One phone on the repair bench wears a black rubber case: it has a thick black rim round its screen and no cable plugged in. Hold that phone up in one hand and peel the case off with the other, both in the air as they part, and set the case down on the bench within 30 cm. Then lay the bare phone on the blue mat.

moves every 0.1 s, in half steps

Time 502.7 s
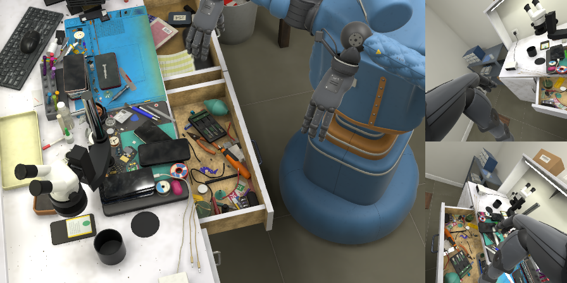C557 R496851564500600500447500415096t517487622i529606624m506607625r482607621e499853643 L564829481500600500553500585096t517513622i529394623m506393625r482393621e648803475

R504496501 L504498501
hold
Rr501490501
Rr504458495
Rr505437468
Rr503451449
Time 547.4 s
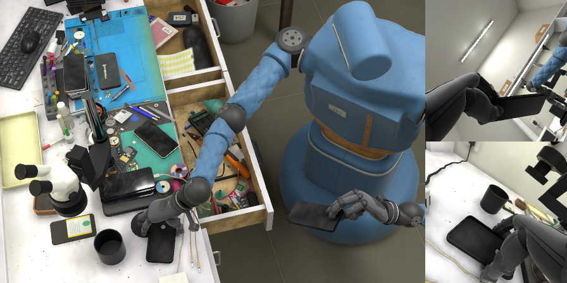C557 R458922449497600494400497507090t516493623i528599625m506602625r487540565e510891524 L574883439407520468529592473003t517464623i524445625m506444624r486457556e696924456

hold
hold
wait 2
R501496504
R503486508499500496500
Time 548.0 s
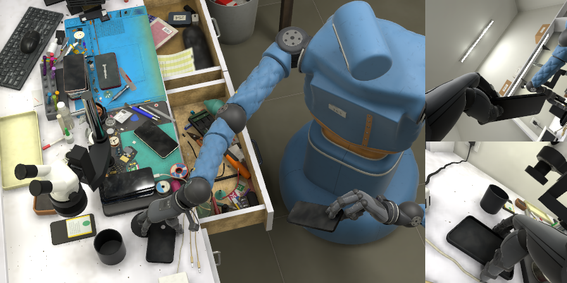C557 R457922449497600495400497507088t516494624i528599625m506599625r487540566e510891524 L574883439407520468529592473003t517464623i524445625m506444624r486457556e696924456

R506474513497500494500
R509454523494500497500
R514436532492500501500
R518434541484500502500
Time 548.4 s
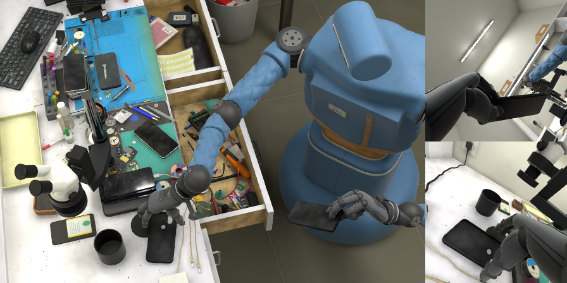C557 R459913453499600490400499507088t516494624i528599625m506599625r487540566e505891528 L574883439407520468529592473003t517464623i524445625m506444624r486457556e696924456

R522442547478500501500
R522448556476500501500
R524444558474500500500
R521450551476500501500
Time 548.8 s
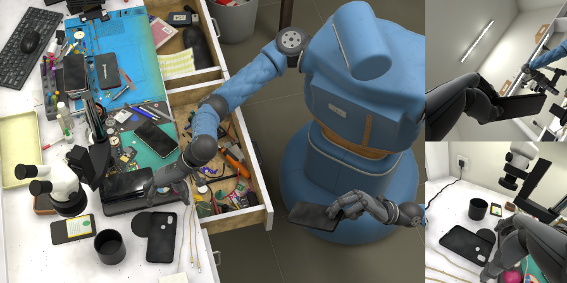C557 R464900463497596472400499507088t516494624i528599625m506599625r487540566e495899540 L574883439407520468529592473003t517464623i524445625m506444624r486457556e696924456

R515464538482500499500
R509480523490500499500
R505490511e495498507
hold
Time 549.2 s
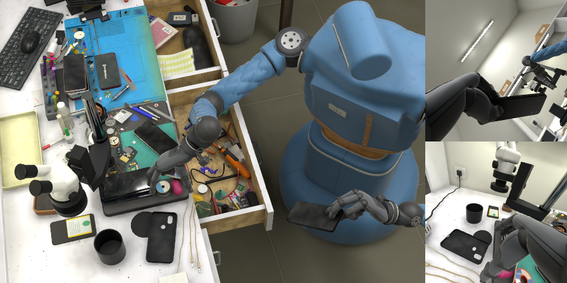C557 R466896468498593463400500507088t516494624i528599625m506599625r487540566e493901545 L574883439407520468529592473003t517464623i524445625m506444624r486457556e696924456

hold
hold
R502492502 L502492502
R504482503e511496491 L503484505e500484500
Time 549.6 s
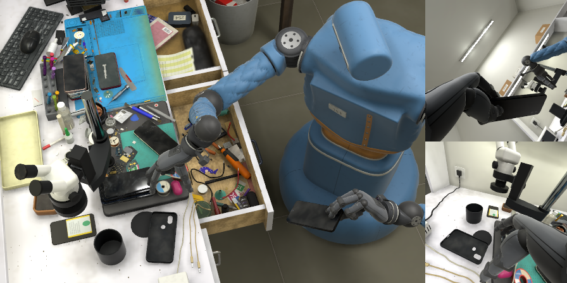C557 R466895468498593463400500507088t516494624i528599625m506599625r487540566e493901545 L574882439407520468529592473003t517464623i524445625m506444624r486457556e696924456

R504470503498500502500e522488489 L503470505e502468502
R503460505e525474493 L503458506e501456506
R501454504e527462494 L503454505500500502500e501448506
R501446504e527454492 L502446502e499442504
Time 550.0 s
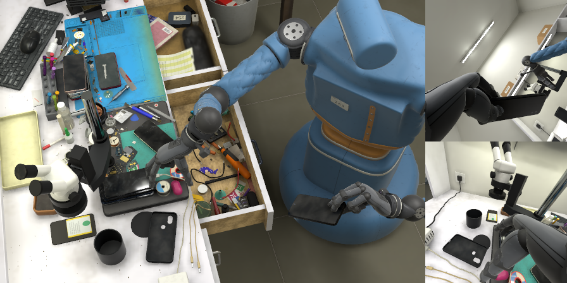C557 R466885469497593462400500507088t516494624i528599625m506599625r487540566e497895544 L575873439407519468529592472003t517464623i524445625m506444624r486457556e697915457

R502444502e527450492 L502442502e498440502
R502450502e525452495 L501448504500500500500e499444504
R502456502e522454499 L501456504e499448506
R500456502e522454499 L500456502e499450506
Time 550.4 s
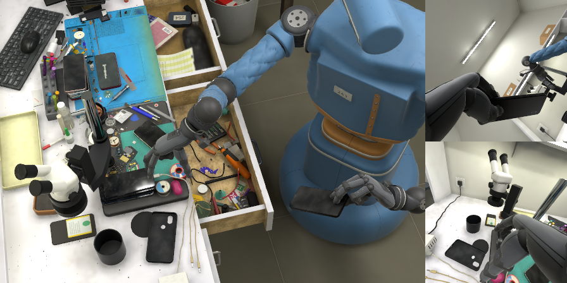C557 R466874469497593463400500507088t516494624i528599625m506599625r487540566e502884543 L575862440407520468529592472003t517464623i524445625m506444624r486457556e697903459

R500456502e520454499 L500456502e497448506
R502460502e520456501 L502458502e499450506
R502460502e520456501 L502458502e499452506
R502460502e520454501 L502460502e497452506
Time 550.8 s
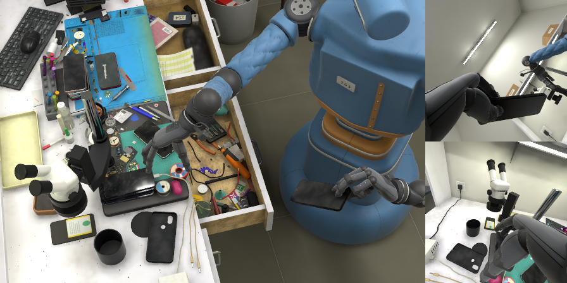C557 R466866469497593463400500507088t516494624i528599625m506599625r487540566e507874544 L575853440407519468529592472003t517464623i524445625m506444624r486457556e697892460

R502458502e520454499 L500460502e497452508
R502458502e520452499 L500458502e497452508
R500458502e520450499 L502454502e497450506
R500462502e520452499 L502458502e497452506
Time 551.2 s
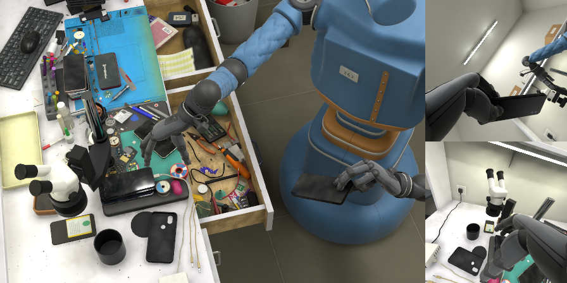C557 R466857469497593463400500507088t516494624i528599625m506599625r487540566e511863544 L575844439407519468529592472003t517464623i524445625m506444624r486457556e698881462

R500462502e520452499 L500460502e497454508
R502460500e520448499 L500460500e495452507
R502460502500500500500e521446497 L500460500e495452507
R500466502e523452497 L500464500e495456507
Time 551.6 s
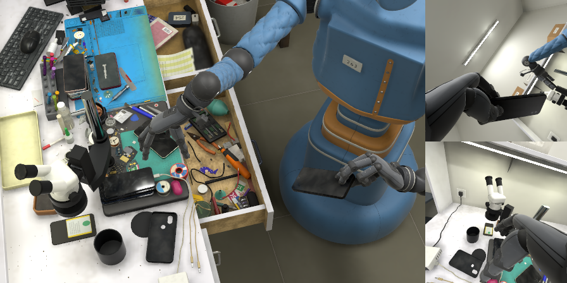C557 R466849469497593463400500507088t516494624i528599625m506599625r487540566e515853544 L574836439407519468529592472003t517464623i524445625m506444624r486457556e697871464

R500476500e521462497 L500474502502500500500e495464507
R500488500500500500500e515478496 L500486502e495482505
R500496502e509492493 L500496500e494496501
L500498500e496500497
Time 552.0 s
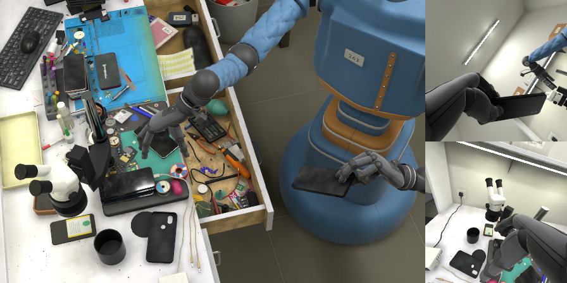C557 R466847468498593463400500506088t516494624i528599625m506599625r487540566e518848544 L574835439407520468529592473003t517464623i524445625m506444624r486457556e697866465

L502494502500500500500e496500497
hold
hold
R519498509498492500500 L494502515498500498500
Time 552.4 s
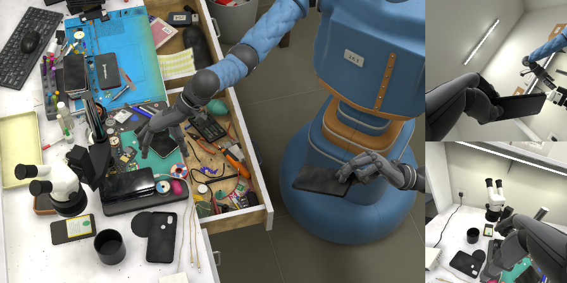C557 R466847468498593463400500506088t516494624i528599625m506599625r487540566e518848544 L574835439407520468529592473003t517464623i524445625m506444624r486457556e697866465

R541502512494482497500 L486510526
R556506518493474495500e488548527 L481514538497500495500
R566506521491468495500e485550532 L478516543495500495500
R572506522491464495500e494552527 L477520545495500495500
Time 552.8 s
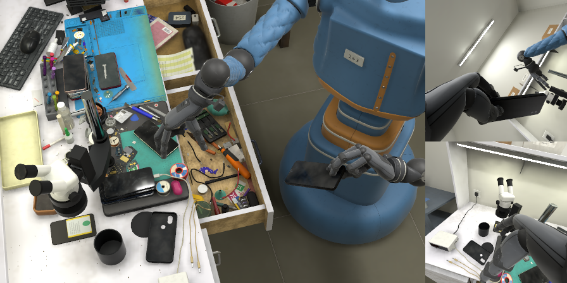C557 R479849472509590458401502485088t516494624i528599625m506599625r487540566e516859549 L569839447408523467533590470003t517464623i524445625m506444624r486457556e694870466

R574508518491464495500e503548521 L477522545497500494500
R574506518491466495500e508544517 L477520545497500494500
R574506520491464495500 L476518545497500495500
R574508518491464493500 L476520545495500495500
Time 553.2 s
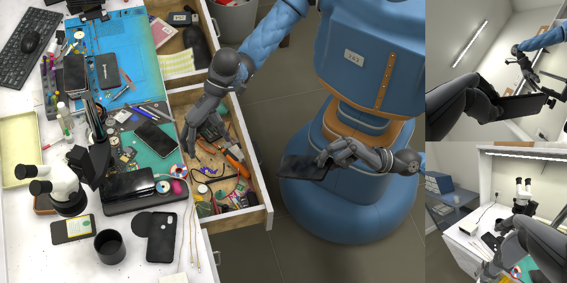C557 R496851476523587456409503459088t516494624i528599625m506599625r487540566e517870554 L564845456410526466537587468003t517464623i524445625m506444624r486457556e689876469

R572508516491464493500 L476520545495500493500
R572506518491464495500 L477522545497500494500
R572506518491466495500e506530517 L477520545497502495500
R572506518491466495500e499526524 L477520545495502495500
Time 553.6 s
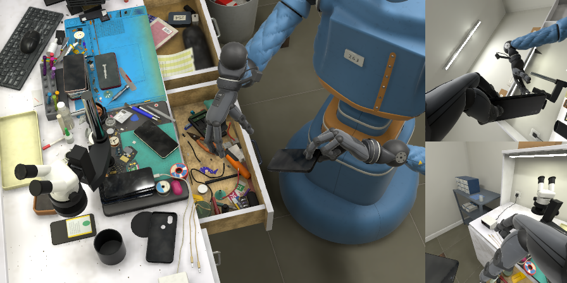C557 R512853479538582458423503436088t516494624i528599625m506599625r487540566e520878557 L558850465411530466541584465003t517464623i524445625m506444624r486457556e684882471

R572506518491464495500e494522527 L476520545495500493500
R572508516491464495500e494520527 L476520545497500494500
R570508516491466493500e504522517 L478520543497500494500
R555504514493474495500 L485514534497500495500
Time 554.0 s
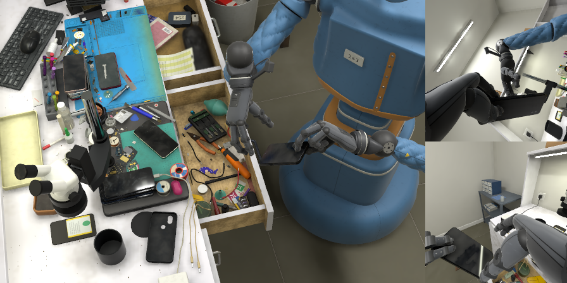C557 R528855483551578464442500419088t516494624i528599625m506599625r487540566e519883562 L553856474413533465546581463003t517464623i524445625m506444624r486457556e677887474

R535502509496482497500 L491508523
R520500505 L496502512
hold
L502498500500500500500
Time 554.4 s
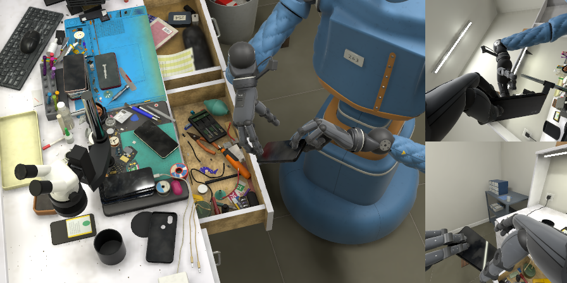C557 R531856484554577466446500416088t516494624i528599625m506599625r487540566e521885563 L552857476413534465546580462003t517464623i524445625m506444624r486457556e676888475

Lt506470486
hold
hold
L504496501
hold
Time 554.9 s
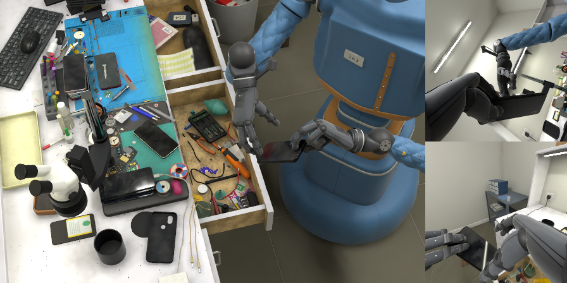C557 R531856484554577466446500416088t516494624i528599625m506599625r487540566e521885563 L552857476413534465546580462003t517464623i524445625m506444624r486457556e676888475

hold
hold
R511508495498498498500
R520524489499496496500
R529536484499496494500 L502498500
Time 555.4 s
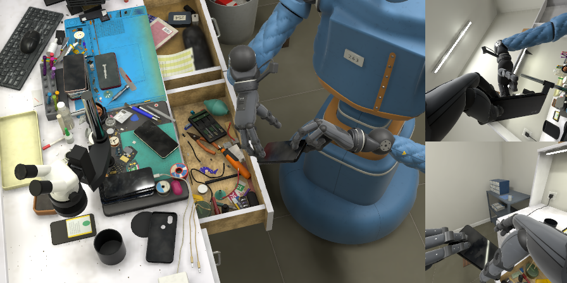C557 R533858483556576467448501415088t516494624i528599625m506599625r487540566e522887563 L552857476413534465546580462003t517464623i524445625m506444624r486457556e676888475

R535540481499496492500e519524511
R529532484499496494500e506516515
R518520490499498496500e498508514
R508510497
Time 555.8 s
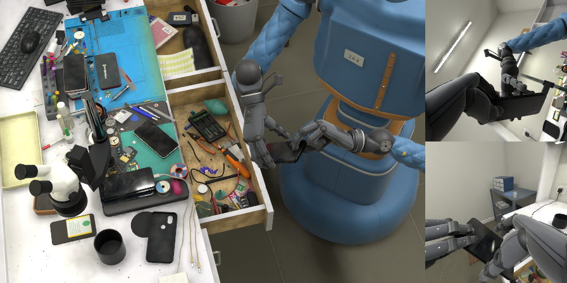C557 R539866479560573468450503413088t516494624i528599625m506599625r487540566e524891566 L552857476413534465546580462003t517464623i524445625m506444624r486457556e676888475

hold
hold
hold
Rt500503500i500497500m500495500
hold
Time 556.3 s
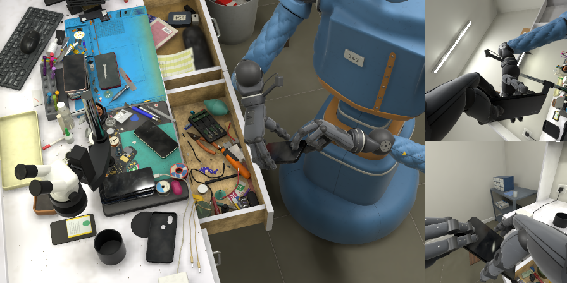C557 R539866479560573468450503414083t517496624i528596625m506596625r487540566e524891566 L552857476413534465546580462003t517464623i524445625m506444624r486457556e676888475

Rt500503499i500497499m500495500
Rt500502499i500498499m500495500
Rt500503500i500497500m500495500
Rt500505500i499495500m500495500
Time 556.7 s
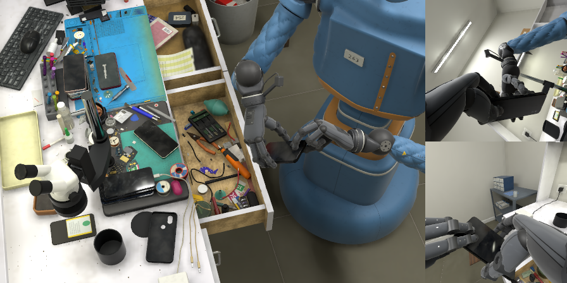C557 R539866479560573467450503414075t517500624i528593625m506590625r487540566e524891566 L552857476413534465546580462003t517464623i524445625m506444624r486457556e676888475

Rt500505500i499495500m500499500
Rt500504500i500496500m500501500
Ri500499500m500498500
Rt501511500i500495500m500494499r500500498
Rt501519500i499490500m500490499r500500497
Rt501522500i499489501m500489499r500500497
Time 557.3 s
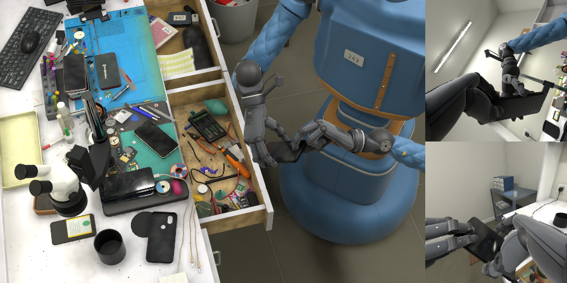C557 R539866479560573467450503414068t517504624i527589625m506589624r487540565e524891566 L552857476413534465546580462003t517464623i524445625m506444624r486457556e676888475

Rt501523499i499487500m500488499r500500497 L502496502
Rr500500497
Rr500500497
Rr500500497
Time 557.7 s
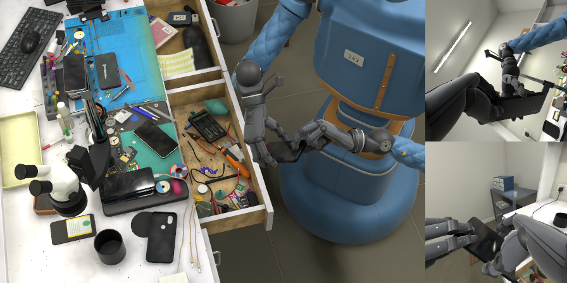C557 R539866479560573467450503414067t516505624i527589625m506589625r487540560e524891566 L552857476413534465546580462003t517464623i524445625m506444624r486457556e676888475

hold
Rr500501498 Lt502484494i499511495m500508496
Lt501500500i500501500m500501500
Lt500501500i500499500m500499500
Rr500501498 Lt500501500i500498500m500498500
Lt500501500i500498500m500498500
Lt500501500i500497500m500497500
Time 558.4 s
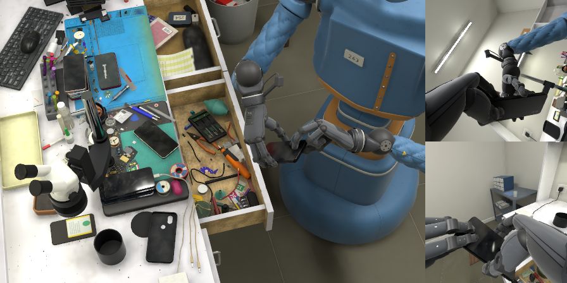C557 R539866479560573468450503414067t516505624i527589625m506589625r487542557e524891566 L552857476413534465546580462009t517468623i524443625m506442625r486457556e676888475

Lt500507500i501490500m500492500r500502504
Lt500510500i501490500m500491500r500503506
Lt500508500r500502507
Lt500502500i500497499r500501506
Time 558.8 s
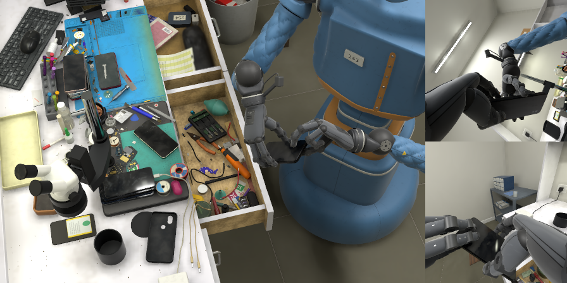C557 R539866479560573468450503413067t516505624i527589625m506589625r487542556e524891566 L552857476413534465546580462027t517476624i525433625m506433625r487460562e676888475

Lt500498500r500500504
hold
Lr500500501
Rt503522499r500501500
hold
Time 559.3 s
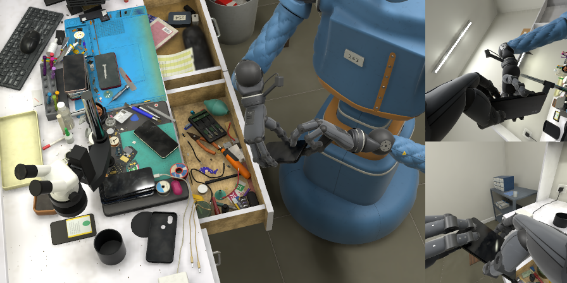C557 R539866479560573468450503413067t516505624i527589625m506589625r486542556e524891566 L552857476413534465546580462026t517475624i525432624m506432625r487460566e676888475

hold
hold
hold
R490506503 L504496503
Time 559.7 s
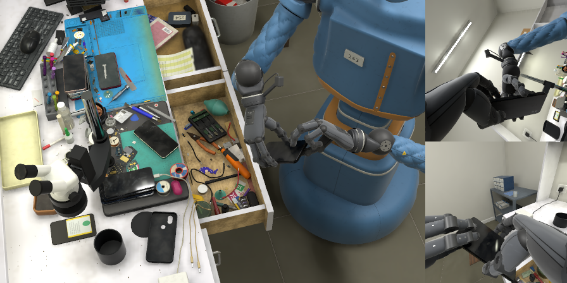C557 R539866479560573467450503413067t516505624i527589625m506588625r486543556e524891566 L552857476413534465546580462026t517475624i525432624m506432625r487460566e676888475

R469522504 L509496505
R449532517502502502500 L513494506
R434534539505506505500 L517490508
R431526563507510505500 L519488511
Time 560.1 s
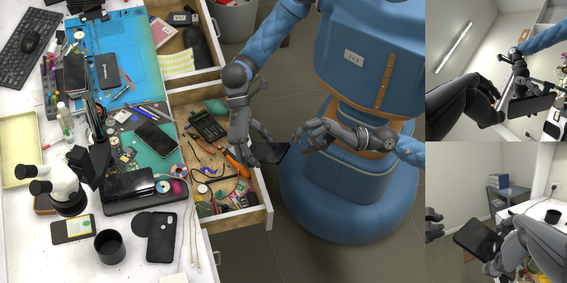C557 R526874484558575468447504415067t516505624i527589625m506588625r486543556e521893573 L555856477413534465546580462026t517474624i525432624m506432625r487460566e678888475

R436514580509514507500 L521490509
R441506587511516510500 L521490509
R443504589513514510500 L521490507
R443506589513514510500 L522492505
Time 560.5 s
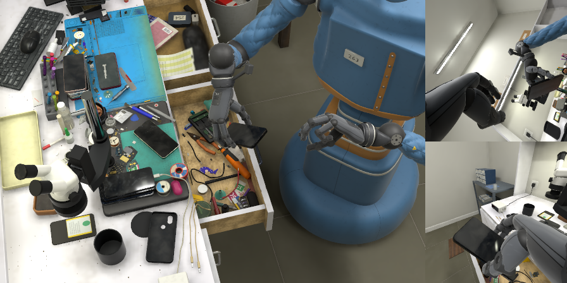C557 R512877503548582468437506422067t516505624i527589625m506588625r486543556e515894588 L559854478413534465546580462026t517474624i525432624m506432625r487460566e681888475

R441506589513516510500 L522492505
R441504589513516510500 L522492503
R443504589513514510500e479482576 L522494499
R443506589513514510500e480474586 L523494495
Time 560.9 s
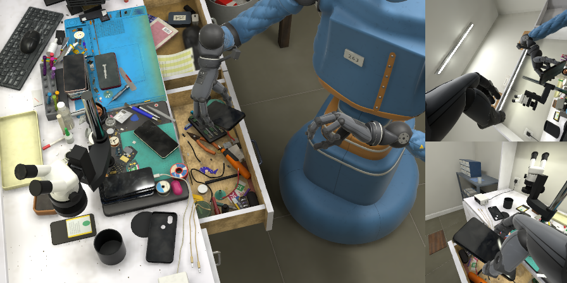C557 R498879523538588471428508431067t517505624i527589625m506588625r486543556e511891605 L564853478413534465546580462026t517474624i525432624m506432625r487460566e686887475

R443506587513514510500e487476581 L521494495
R441506587513514510500 L521496493
R441506587513516510500 L521498491
R443504587513516510500 L521496491
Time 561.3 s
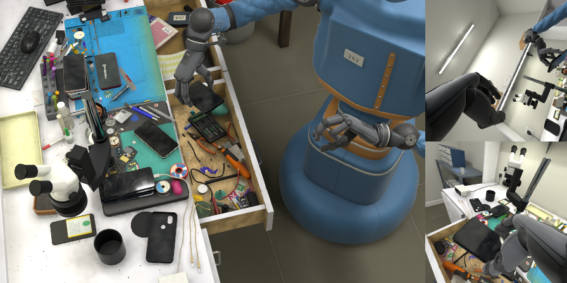C557 R484881542528593475420508441067t517505624i527589625m506588625r486543556e510887622 L568853477413534465546580462026t517474624i525432624m506432625r487460566e691885475

R443506587513516510500 L521496493
R441506589513514510500 L521496491
R443506587513514510500 L521496491
R443506587513516510500 L521496491
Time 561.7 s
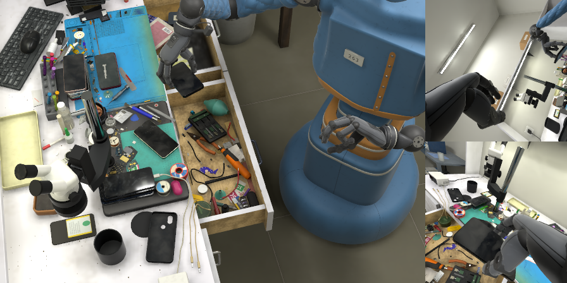C557 R471884561519596481413507451067t517505624i527589625m506588625r486543556e513886633 L572852475413534465546580462026t517474624i525432624m506432625r487460566e696883474

R441506587513516510500 L521498491
R441506587513516510500 L521498491
R443506587513516510500 L521496491
R443506587512514512500 L521496491
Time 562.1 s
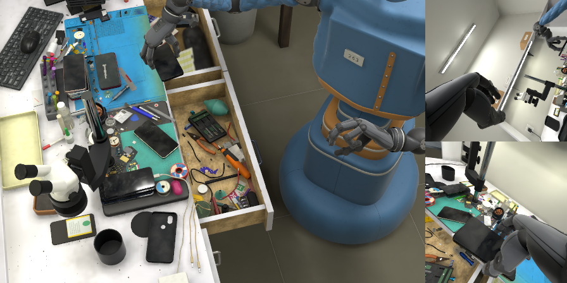C557 R456886580510599488408504462067t517504624i527589625m506588625r486543556e516885640 L576852472413534465546580462026t517474624i525432624m506432625r487460566e701881475

R441506587512514512500 L521496491
R443506587513516510500 L521498493
R444506585513516510500 L521498491
R446516581511514510500 L521496491
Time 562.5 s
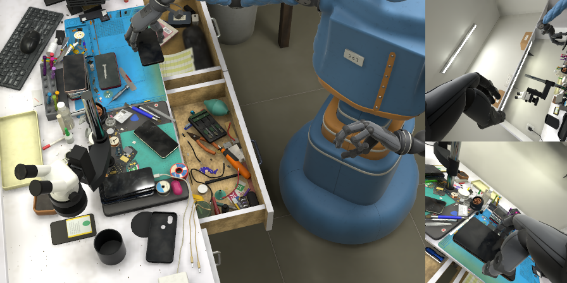C557 R443888600501600496404500473067t517504624i527589625m506588625r486543556e518884644 L581852470413534465546580462026t517474624i525432624m506432625r487460566e707878475

R451532578509512507500 L521496491
R458554567505508505500 L521496491
R468576554 L521496491
R475588547502500502500 L521498491
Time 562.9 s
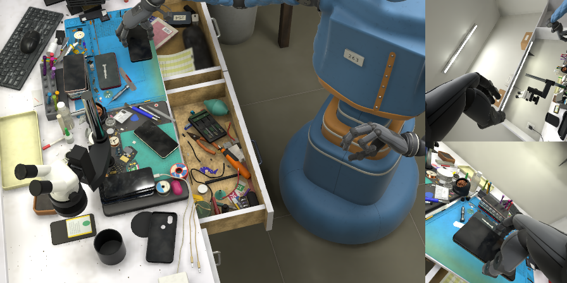C557 R433903614499600499403499478067t517504624i527589625m506588625r486543556e522886646 L585852468413534465546580462026t517474624i525432624m506432625r487460566e712875476

R476592545 L521498491
R481580538 L519498493
R488556525 L515496496
R494530513 L508496497
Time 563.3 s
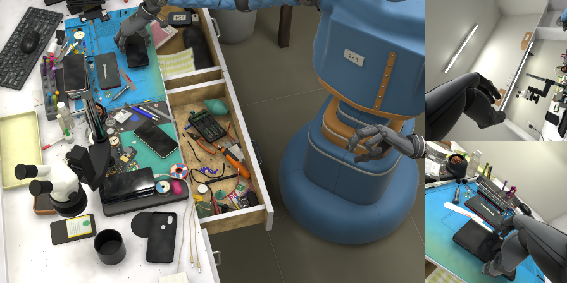C557 R429919621498600500403498477067t517504624i527589625m506588625r486543556e525890646 L588852467413534465546580462026t517474624i525432624m506432625r487460566e716873477

L504498499
R502498500
L504498501
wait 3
R502494498
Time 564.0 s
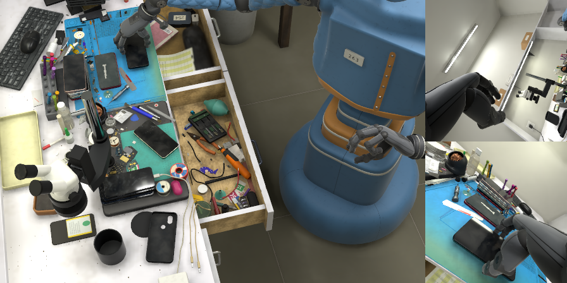C557 R429919621498600500403498477067t517504624i527589625m506588625r486543556e526890645 L588852467413534465546580462026t517474624i525432624m506432625r487460566e716872477

R502492498
hold
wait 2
R504498501
R504502501
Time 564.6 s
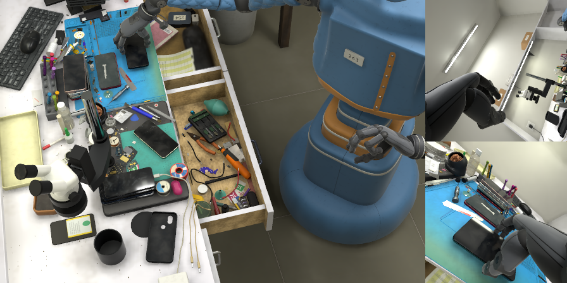C557 R429919621498600500403498477067t517504624i527589625m506588625r486543556e526890645 L588852467413534465546580462026t517474624i525432624m506432625r487460566e716872477

R504506501
R504508503
R504508503498502500500
R504506501
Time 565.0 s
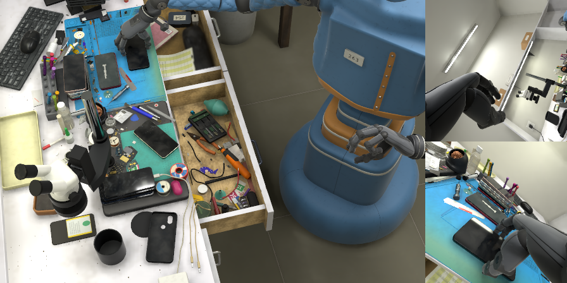C557 R429921621498600499402498478067t517504624i527589625m506588625r486543556e526891645 L588852467413534465546580462026t517474624i525432624m506432625r487460566e716872477

R504506501
R504508501
hold
hold
R502498500
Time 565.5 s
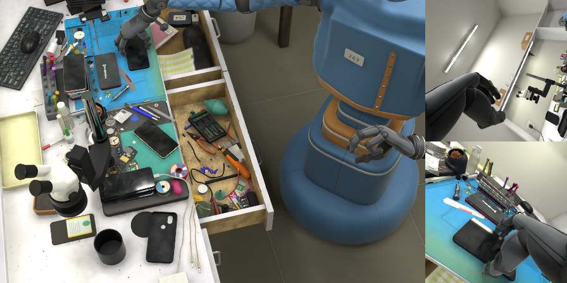C557 R429922621499600499402499478067t516504624i527588625m506588625r486543556e526891645 L588852467413534465546580462026t517474624i525432624m506432625r487460566e716872477

hold
hold
hold
Rt502517499i500491500m500491499
Rt501506500i500497500m500497500
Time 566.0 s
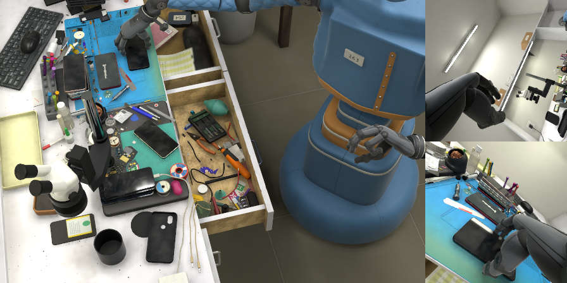C557 R429922621499600499402499478068t516504624i527588625m506588625r486543556e526891645 L588852467413534465546580462026t517474624i525432624m506432625r487460566e716872477

R502498502t500499500i500501500m500501500
Rt500499500i500501500
Rt500498500i500502500m500502500
Rt500498500i500502500m500502500
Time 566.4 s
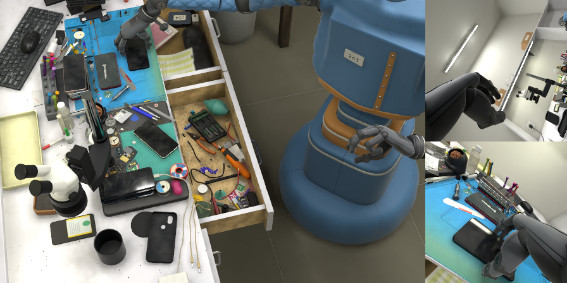C557 R429922621499600499402498478072t517502624i528590625m506590625r486543556e526891645 L588852467413534465546580462026t517474624i525432624m506432625r487460566e716872477

Rt500494500i501506500m500507500r500499502
Rt500493500r500499505
Rt500494500r500499505
Rt501496500r500499505
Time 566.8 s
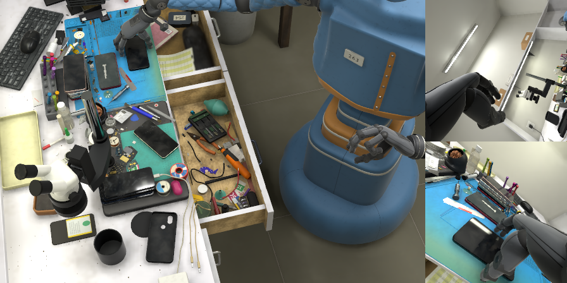C557 R429922621498600499402498478085t516495624i528596625m506596625r487542561e526891645 L588852467413534465546580462026t517474624i525432624m506432625r487460566e716872477

R502496500r500499505
Rr500499504
Rt500501500r500499503
Rt500508502i500497501m500497500r500499500
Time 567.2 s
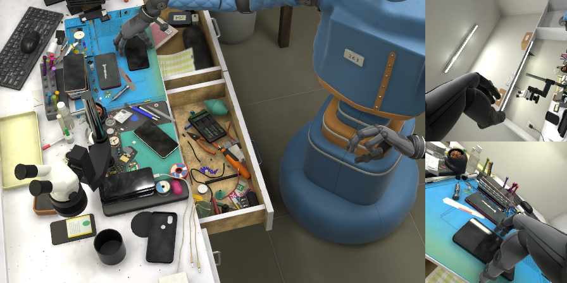C557 R429922621498600499402498478087t517493624i528596625m506597625r487540566e526891645 L588852467413534465546580462026t517474624i525432624m506432625r487460566e716872477

Rt500515503i500493501m500493500r500500497
Rt500518502i499492501m500492500
R502494500r500500497
R502482500t500493497i501507499m500507500r500500503
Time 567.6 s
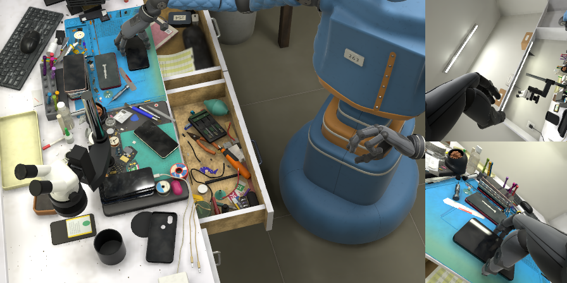C557 R429921621499600499402499478069t517504626i528591626m506590625r487540563e526891645 L588852467413534465546580462026t517474624i525432624m506432625r487460566e716872477

R504462501500500502500t500490497i501508499m500508500r500500504
R508436501t500489497i501507499m500507500
R516422500t500496500i500502500m500502500
R526416500t500500501i500499500m500499500
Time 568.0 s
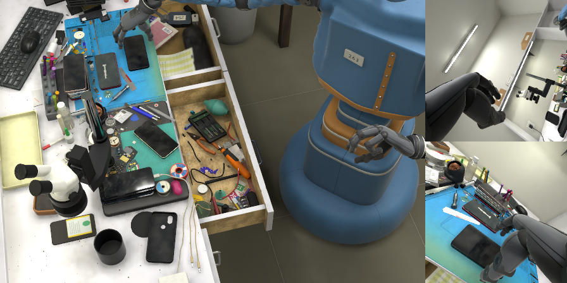C557 R431910621498600499402497478088t516494623i528599625m506598625r487540567e525888647 L588852467413534465546580462026t517474624i525432624m506432625r487460566e716872477

R536420499t500502501
R540422500
R540424502
R532442500
